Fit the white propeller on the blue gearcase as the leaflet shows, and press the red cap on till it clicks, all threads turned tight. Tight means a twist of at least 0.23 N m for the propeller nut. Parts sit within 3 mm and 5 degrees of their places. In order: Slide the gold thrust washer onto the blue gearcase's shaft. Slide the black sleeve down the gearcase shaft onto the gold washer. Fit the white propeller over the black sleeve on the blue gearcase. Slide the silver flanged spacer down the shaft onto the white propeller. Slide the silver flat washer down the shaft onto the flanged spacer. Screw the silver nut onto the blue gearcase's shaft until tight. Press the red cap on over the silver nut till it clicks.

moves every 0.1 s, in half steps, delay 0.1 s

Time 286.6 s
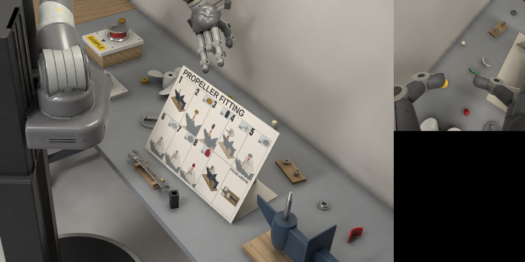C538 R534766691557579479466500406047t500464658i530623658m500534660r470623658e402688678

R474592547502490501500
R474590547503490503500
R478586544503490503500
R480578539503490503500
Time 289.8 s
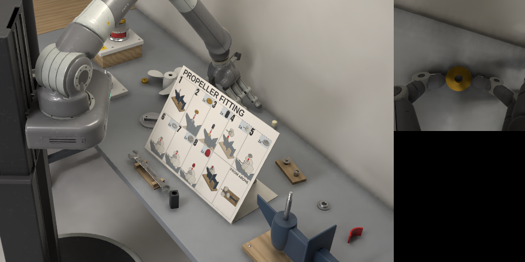C538 R540823705519597516574496433047t500464658i530623658m500534660r470623658e468683664

Rt500504500m500495500
Rm500495500
Rt500506500m500495500
Rt500502500m500498499
Rt500504499i500499501m500495498r500499501
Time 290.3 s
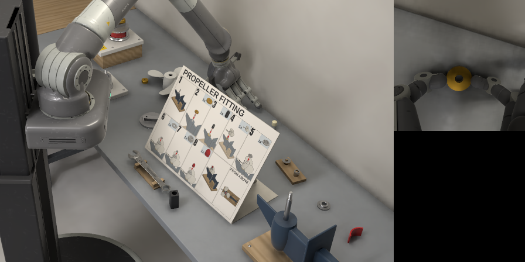C538 R540823705519597516574496433039t500467658i530623658m500530661r470623658e468683664

Ri500497503r500497503
Ri500496504m500494498r500496504
Ri500496504r500496504
hold
hold
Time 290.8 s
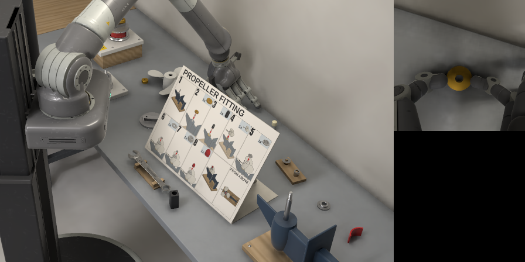C538 R540823705519597515574496433038t500468658i530618663m500529660r470619662e468683664

R498494501i500498501r500497502
R498484501
R500476500t500504499i500497502r500497502
R500470500t500505498m500494498r500497502
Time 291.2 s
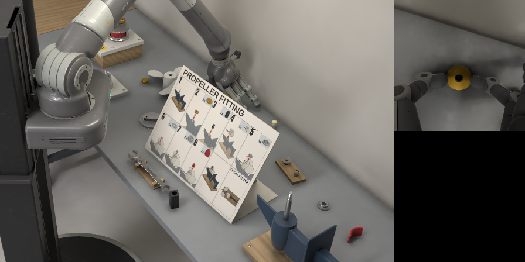C538 R540821705519597515574496433037t500468658i530616664m500529660r470616664e467682664

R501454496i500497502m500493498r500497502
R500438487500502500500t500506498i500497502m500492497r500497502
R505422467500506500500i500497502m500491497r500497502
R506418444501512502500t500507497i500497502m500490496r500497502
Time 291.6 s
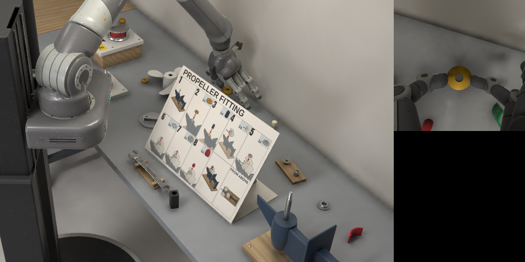C538 R540810703520597516573496432037t500468658i530613666m500529660r470613666e464675662

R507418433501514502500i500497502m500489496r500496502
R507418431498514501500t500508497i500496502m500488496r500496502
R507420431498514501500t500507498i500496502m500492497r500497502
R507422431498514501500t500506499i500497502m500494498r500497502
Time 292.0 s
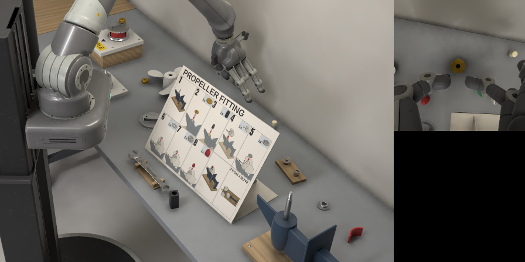C538 R542791689521597514566496425021t500475656i530608669m500519657r470608669e459660653

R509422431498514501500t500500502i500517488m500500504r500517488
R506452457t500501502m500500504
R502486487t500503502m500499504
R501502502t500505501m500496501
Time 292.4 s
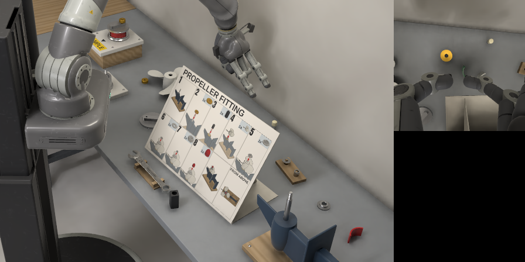C538 R543778677522597512560496420016t500477657i530622659m500517659r470623659e454650645

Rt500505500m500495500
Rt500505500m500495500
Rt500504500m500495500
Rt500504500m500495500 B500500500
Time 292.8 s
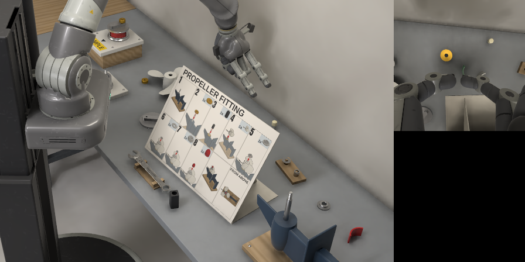C538 R543778677522597512560496420005t500483658i530624657m500511660r470625657e454651645

R500502500t500498500m500506500
R499514504499496502500t500488500m500516500
R501530510497492505500t500480500m500524500
R503548516494488508500t500481501m500519500
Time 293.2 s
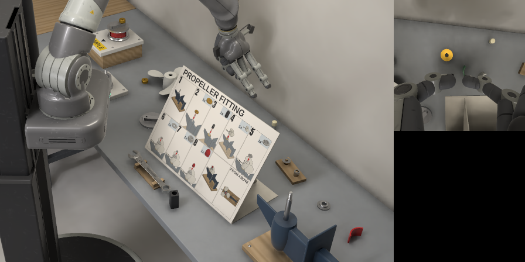C538 R543781678520597511562496422017t500479658i530624657m500519660r470625657e455651646

R501560518494486508500
R500566521494484508500m500505500
R502564520492484509500
R502564520492484509500t500499500
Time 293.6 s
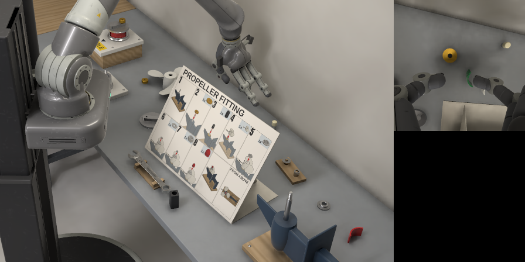C538 R543794682513599508571496429047t500463658i530624657m500534660r470625657e462660651

R500564521495484510500
R500564521495484510500
R502564520494484508500
R500560521494486508500
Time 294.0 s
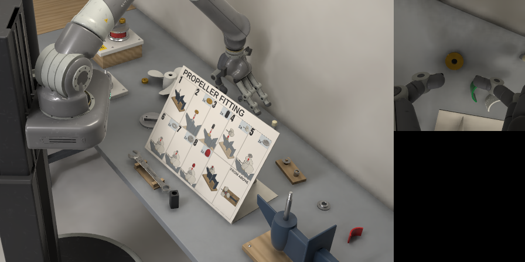C538 R543809687504600503579498439048t500463658i530624657m500534660r470625657e470673657

R501552516495488506500
R502540508499492502500
R499530504501496502500
R499526502
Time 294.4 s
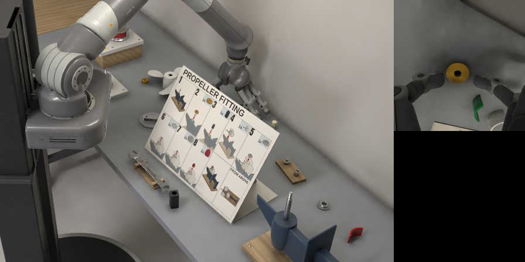C538 R543820690500600500584500445048t500463658i530624657m500534660r470625657e475684660

R500526500
R499516498
hold
hold
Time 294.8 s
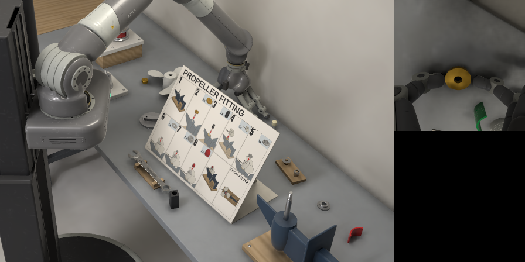C538 R543824690500600500584500445048t500463658i530624657m500534660r470625657e476688661

hold
R502500499t500503500m500497500
Rt500505500m500495500
Rm500495500
R500500500m500495500
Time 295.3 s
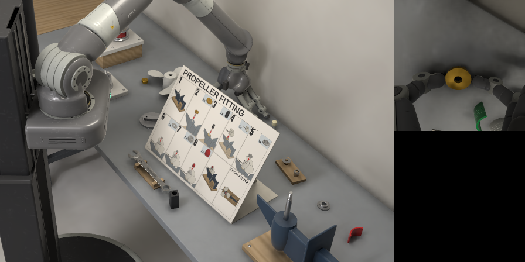C538 R543824690500600500584500445044t500465658i530624657m500532660r470625657e476688661

Rt500503499m500498499
Rt500505498i500498502m500495498r500498502
Rt500507497i500494505m500491496r500493506
Rt500507497i500492507m500490496r500491508
Rt500505498i500492506m500493497r500491507
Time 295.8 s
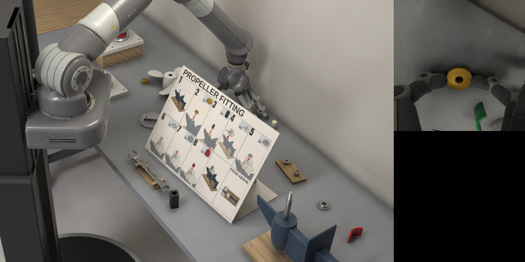C538 R543824690500600500584500445039t500468658i530621661m500530660r470621661e476688661

Rt500503500i500493505m500495499
Rt500503499i500496503m500496499r500498502
Ri500495503
R498504501501500502500t500504499m500496499r500502499
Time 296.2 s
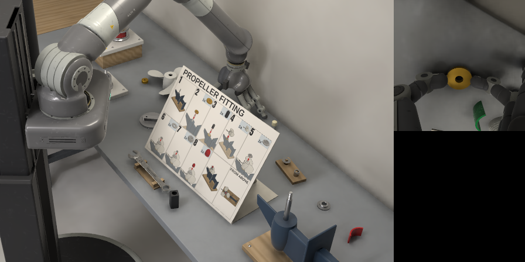C538 R543823690501600500584499445038t500468658i530615665m500529659r470615666e476687661

Ri500497502
R498496501r500502498
R498488501i500499500r500502498
R498480501i500501500m500495499r500501499
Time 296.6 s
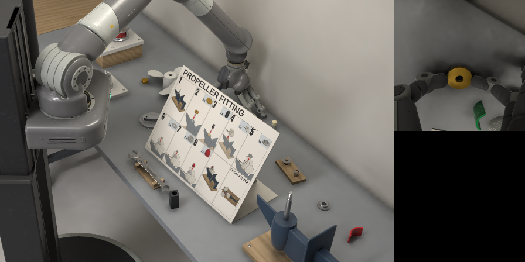C538 R543823690501600500584499445037t500469658i530613666m500529660r470616664e476687661

R499472498t500504499i500501499m500493498r500498501
R501456496t500505498i500499500m500492497r500496503
R502438491500502500500i500499500m500491497r500496503
R503424474500506500500t500506497i500498501m500491496r500496503
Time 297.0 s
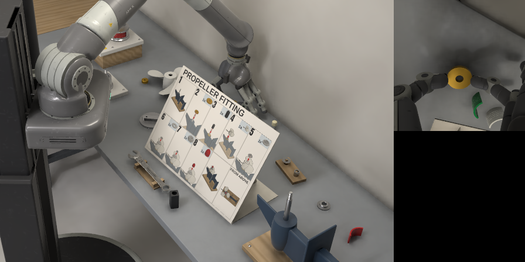C538 R543815690500600500584500445037t500469658i530612666m500529660r470614665e474683660

R503418453499510502500
R508414441499514502500t500507497i500497503m500489495r500497502
R509414437500514500500t500508497i500496503m500488495r500497502e478440467
R507414438500514500500
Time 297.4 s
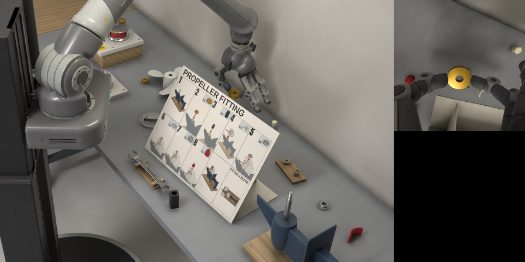C538 R544797679500600500579500438037t500469658i530611668m500529660r470611668e471669653

R505414438498514501500m500487494r500497502
R509414437498514501500t500509496i500497502m500486494r500497502
R509416437499514502500t500510496i500496502m500485494r500497502
R509420431499516502500
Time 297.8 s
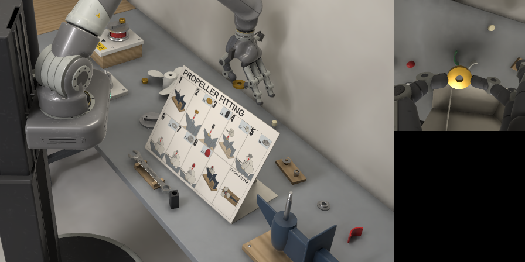C538 R546778665501600500572500430037t500469658i530607670m500529660r470607670e465657645

R510424426498518501500i500496502m500483493r500498501
R510428422498518501500t500511495i500497502m500482492r500498501
R511432417498520501500i500496502r500497501
R512440413498522501500t500512494i500496502m500481491r500496502
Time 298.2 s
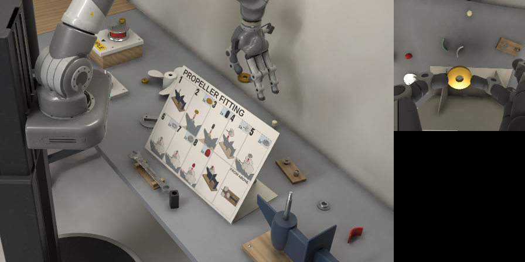C538 R548761649501600500561500421037t500469659i530602673m500529660r470605672e461647635

R513448411501524502500i500496502m500480491r500495502
R514454406501524502500t500513494r500494503
R515460402498526501500i500497501m500479490r500494503e501488475
R514470400498526501500e505494480
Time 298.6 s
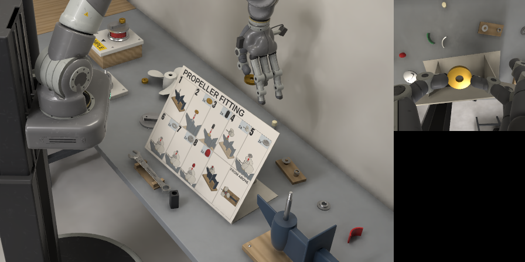C538 R551750628500600501546500411037t500469659i530598675m500529660r470598674e460642626

R514476400498528501500
R514482398498528501500i500499501
R515488395500528500500
R515492395500530500500
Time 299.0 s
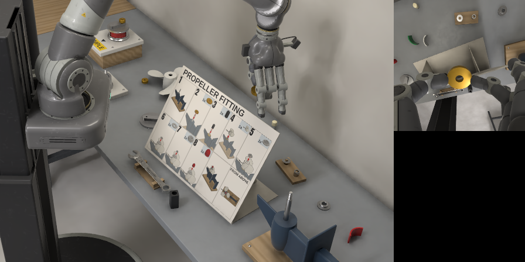C538 R554745605500600500526500403037t500469659i530596676m500529660r470596676e462641621

R515494395498530501500
R516496397498528501500
R516496397499528498500
R517500395499530498500
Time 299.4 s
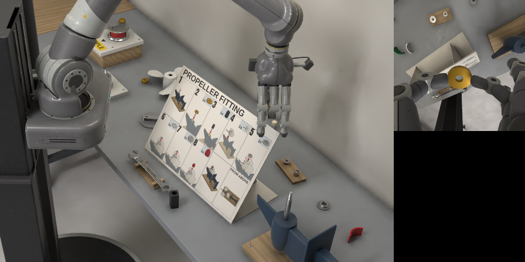C538 R557744582500600500503500400037t500469659i530595676m500529660r470596676e469642615

R517502395498532501500
R518508397498532501500
R520512398499532498500
R518516397499532498500e556538469
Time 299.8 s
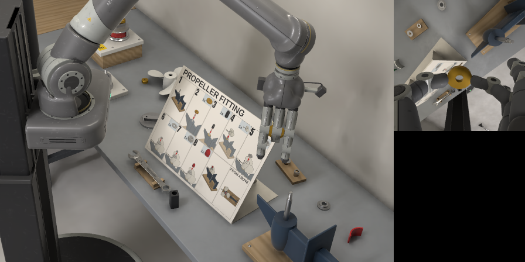C538 R561745559500600500478499402037t500469659i530595676m500529660r470596676e479647609

R518518399499532498500
R520520406498532499500
R517522416498530501500
R514518433500522500500
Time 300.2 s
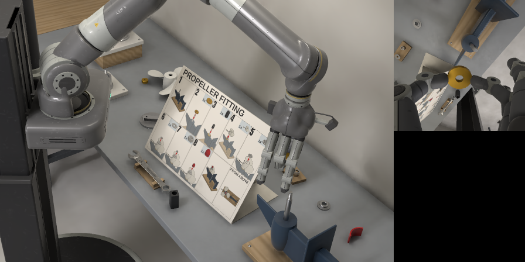C538 R565749537499600499455499411037t500469659i530595676m500529660r470596676e491656601

R509514453499514498500
R504506478498508499500
R501500496
R501498502499500498500
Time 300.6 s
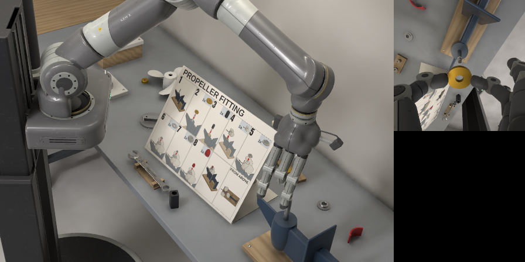C538 R567752529499600499446499416037t500469659i530595676m500529660r470596676e497662595

hold
R499500498
R501510498
R505524496
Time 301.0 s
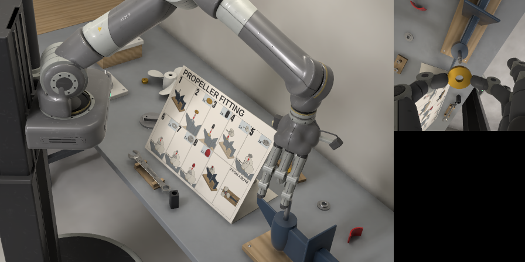C538 R567752528500600499446499416037t500469659i530595676m500529660r470596676e496662595

R508532493
R508534493
R507532494
R505530496
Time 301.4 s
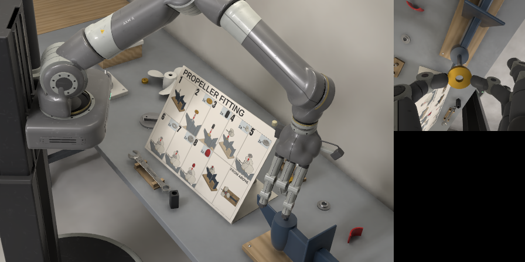C538 R569759527500600499446499416037t500469659i530595676m500529660r470596676e499665594

R504526499499500498500
R500524500
R498522501
R500522500
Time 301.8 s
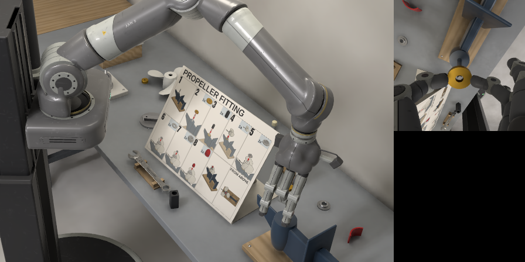C538 R570765527500600499446499416037t500469659i530595676m500529660r470596676e501668593

R500524500
R500522500
R500512500
R500504500
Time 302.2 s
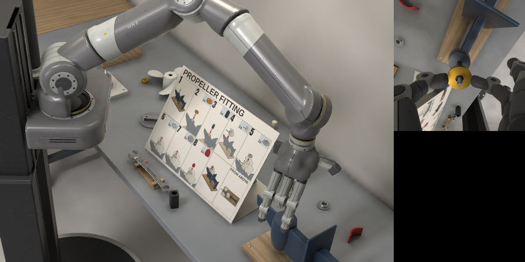C538 R570770527500600499446499416037t500469659i530595676m500529660r470596676e502670593

hold
hold
R500516500
R500532500
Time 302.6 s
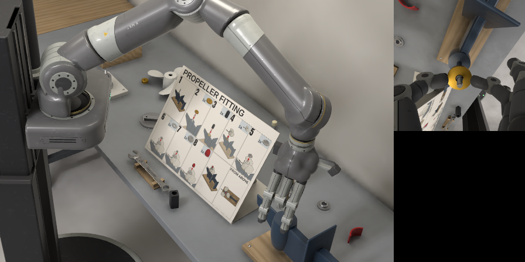C538 R570771527501600499446499416037t500469659i530595676m500529660r470596676e502670593

R500546500
R500548500
R500548500
R500544500
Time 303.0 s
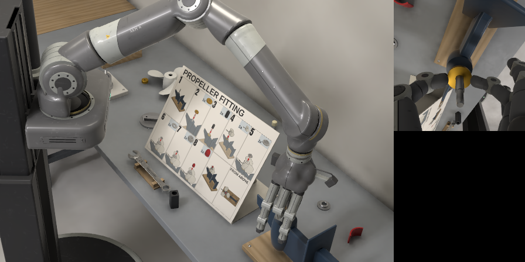C538 R570781527500600499446499416037t500469659i530595676m500529660r470596676e505674593

R500532500
R500520500
R500508500
hold
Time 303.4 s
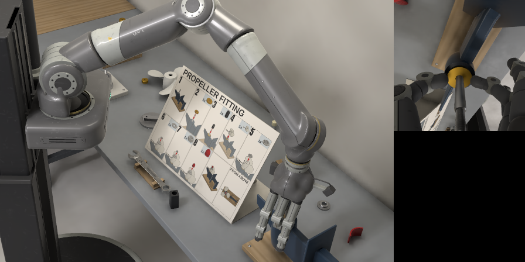C538 R570787527501600499446499416037t500469659i530595676m500529660r470596676e507677592

R500502500
hold
Rt500510495m500484493r500499500
Rt500503499m500494498
Rt500499500m500501500r500501500
Rt500498500m500502500r500501500
Rt500496500m500504500
Rt500495500m500505500
Rt500495500i500514492r500514492
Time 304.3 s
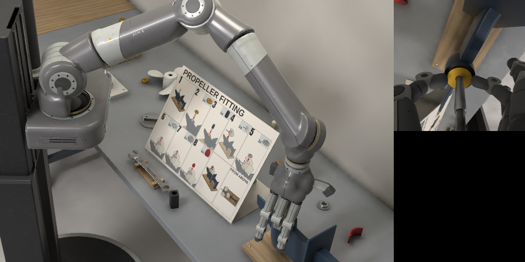C538 R570788527500600499446499416040t500467659i530595676m500531660r470596676e507677592

Ri500519489r500517490
Ri500519488r500516490
Ri500515489r500515489
Ri500512491r500512491
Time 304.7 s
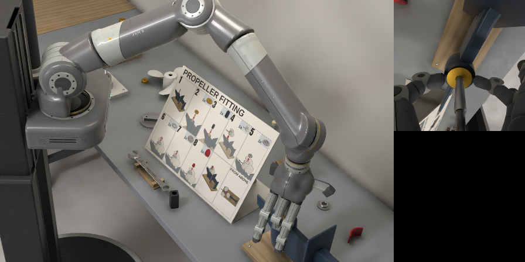C538 R570788527500600499446499416048t500463658i530612667m500534660r470611667e507677592

Rt500500499r500509493
Rr500505496
R500498500i500501499
R500486500
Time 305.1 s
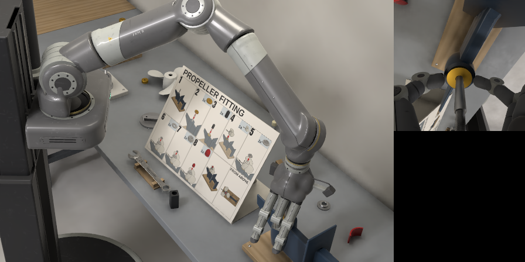C538 R570788527500600499446499416048t500463658i530624658m500535660r470623658e507677592

R500470500r500501499
R501452502i500502498
R501436502e486476510
R500418500
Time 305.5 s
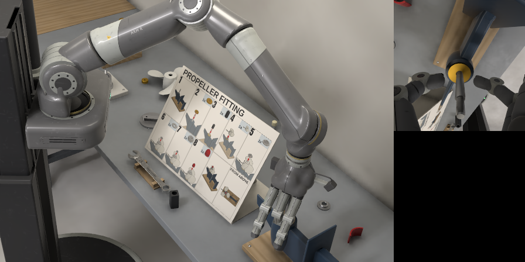C538 R570781527501600499446499416048t500463658i530622659m500535660r470624657e505674593

R498406501t500504500i500502498m500496500
R488410510498504499500t500505500m500495500
R478426523494508495500m500495500
R459470543491512490500t500505500m500496500
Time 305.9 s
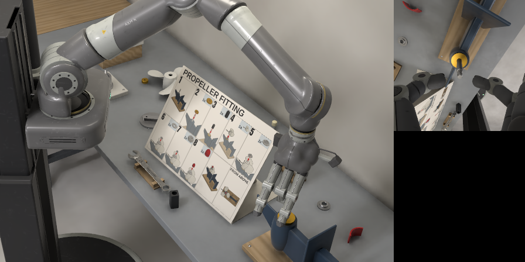C538 R569762527502600498445499416043t500465658i530622659m500532660r470624657e499665595

R444512556490516486500t500505499i500502498m500494498r500498502
R436528560487520485500t500501500i500503497m500498499r500500501
R438526560485520484500t500505499i500501499m500491497r500496503e429460579
R442520559483520484500t500501500i500503497m500498500r500500499e428468575
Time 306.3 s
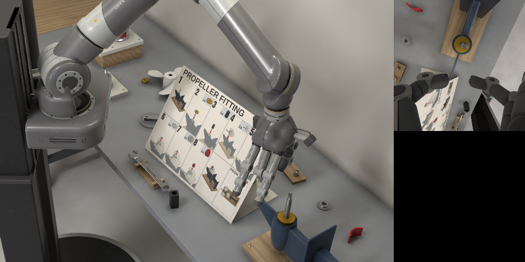C538 R558761539511599489435499424033t500470657i530621660m500526659r470624657e486654611

R447510555483520486500t500500501i500505496m500502501r500502498e429472565
R453506553484520488500m500505502r500505496e433482562
R455506551483518491500i500504496e441500576
R456506548483518491500t500499500i500501499r500504497
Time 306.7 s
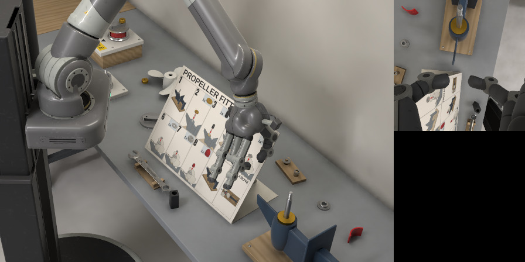C538 R546764551520595475424499435032t500471658i530624658m500526659r470621660e470647626

R452508550482520489500
R443516548480522487500
R438526543478522488500
R432538539476522488500
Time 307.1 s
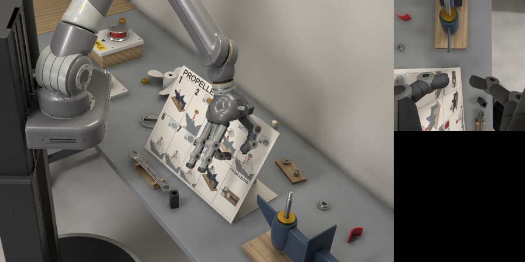C538 R535766561524588459415498448034t500470658i530625657m500527660r470624657e457654647

R426548530476522488500
R422558519478522490500
R424564510479520494500
R424568506480520495500
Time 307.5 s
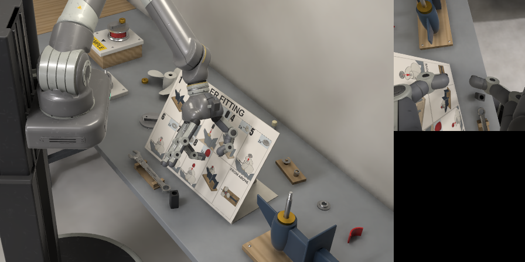C538 R519776568523577440407499463034t500470658i530625657m500527660r470624658e442677672

R426566505482520495500
R432560503484518494500
R444552502486514496500
R458538500489510497500
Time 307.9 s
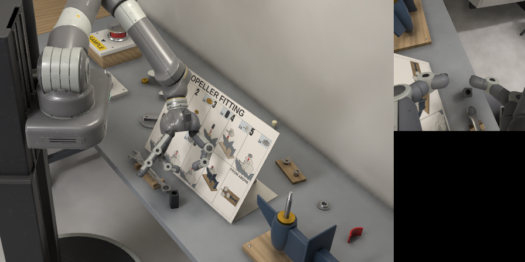C538 R502790569517566427403500477034t500470658i530625657m500527660r470624658e426708685

R475524499494506500500e474538504
R490510501e498506499
Re506494498
hold
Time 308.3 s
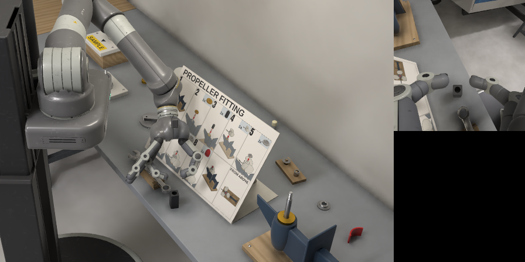C538 R496796569514561422402500482034t500470658i530625657m500527660r470624658e419719686

hold
R500514500504500501500
R499530498509498502500
R499544498513494502500
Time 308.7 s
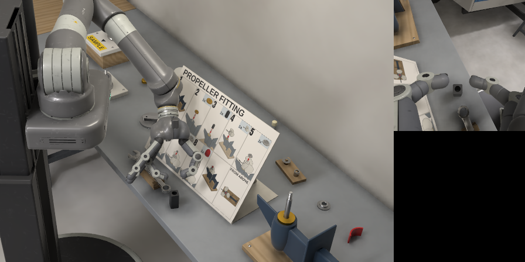C538 R496797569514562423402500482034t500470658i530625657m500527660r470624658e420718686

R499548498516494504500
R500542500511496503500
R500534500507496502500
R498530501504498501500
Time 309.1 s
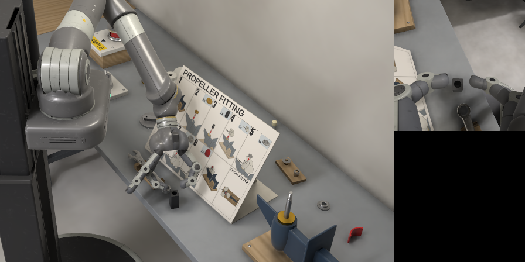C538 R496807568515569430402500479034t500470658i530625657m500527660r470624658e432710685

R500530500
R502528499
R500526500
R498516501
